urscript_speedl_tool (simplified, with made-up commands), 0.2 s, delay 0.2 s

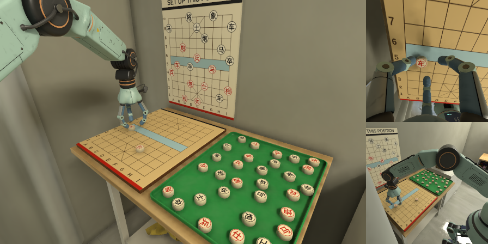R -220 358 776, -1 100 1, 43 1 -90, 53, tips 0 -35 147, 30 17 147, -30 17 146. Base. Camera 413, -2 43 90, 100 4 0

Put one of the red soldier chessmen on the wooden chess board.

speedl(in_tool([0.115, 0.194, -0.022, 0.00, 0.00, 0.00]), a=5)
rq_move(159)
set_thumb([0.000, 0.000, 0.000])
set_index([0.000, 0.000, 0.000])
set_middle([0.000, 0.000, 0.000])
set_base([0.000, 0.000, 0.00])
